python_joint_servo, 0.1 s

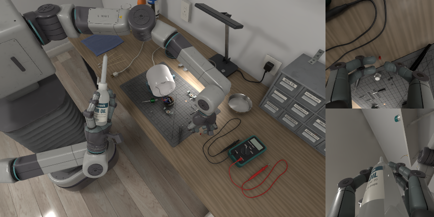R joints 68 -5 -80 66 25 72 -125, 512 235 375, -29 50 82, -41 71 -57, 26, tips 0 -19 145, 12 25 145, -12 23 147. L joints 105 54 -121 50 -70 70 -129, 660 538 21, 0 0 -100, -50 -86 0, 15, tips 0 17 129, 12 -15 131, -12 -15 130. Torso joints 178. Camera 896 172 801, -46 33 -82, 61 79 -3
right.servo_j([1.184, -0.083, -1.397, 1.144, 0.443, 1.262, -2.183])
right.gripper.move(0.026)
right.move_thumb(0.000, -0.019, 0.145)
right.move_index(0.012, 0.025, 0.145)
right.move_middle(-0.012, 0.023, 0.147)
left.servo_j([1.834, 0.949, -2.106, 0.872, -1.214, 1.214, -2.246])
left.gripper.move(0.015)
left.move_thumb(0.000, 0.017, 0.129)
left.move_index(0.012, -0.015, 0.131)
left.move_middle(-0.012, -0.015, 0.130)
torso.move(0.178)

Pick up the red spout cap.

right.servo_j([1.185, -0.082, -1.397, 1.145, 0.443, 1.261, -2.183])
right.gripper.move(0.011)
right.move_thumb(0.000, -0.004, 0.139)
right.move_index(0.012, 0.021, 0.144)
right.move_middle(-0.012, 0.007, 0.143)
left.servo_j([1.798, 0.940, -2.100, 0.854, -1.206, 1.189, -2.256])
left.gripper.move(0.014)
left.move_thumb(0.000, 0.017, 0.130)
left.move_middle(-0.012, -0.015, 0.131)
